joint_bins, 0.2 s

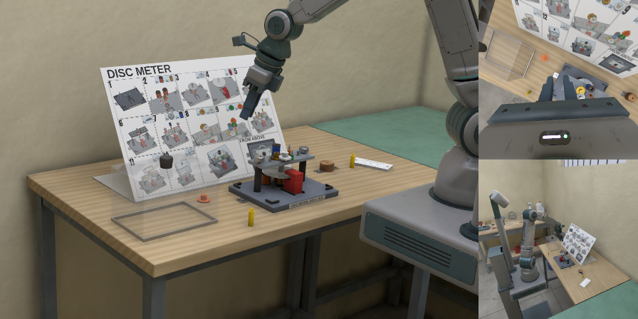R joints -54 18 -27 112 15 33 -12, 501 265 216, 29 16 -94, 51 -86 1, 19. Torso joints 557. Base. Camera -737 1322 631, 73 -61 -31, -63 -78 5

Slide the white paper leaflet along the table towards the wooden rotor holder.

109 144 120 106 120 127 169 45 128 128 128 128
